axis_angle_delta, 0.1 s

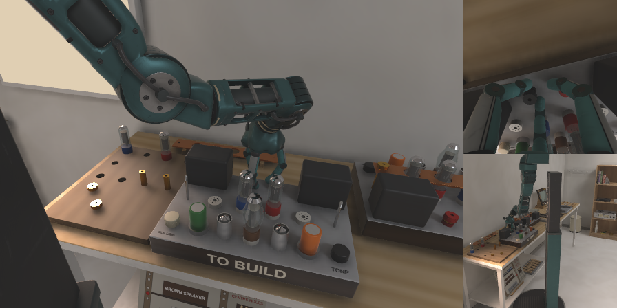R 278 -398 86, 0 0 -100, -94 -33 0, 30, tips 0 -23 152, 19 11 152, -21 12 153. Base. Camera -251 -203 497, 83 -19 -52, -21 -98 2

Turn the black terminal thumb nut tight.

position: 1.4 1.6 0.1; rotation: -0.92 -0.37 -0.13 0.2; thumb: 0.0 0.0 0.1; index: 0.0 0.1 0.0; middle: 0.0 0.0 0.0
base: 0.0 0.0 -0.1
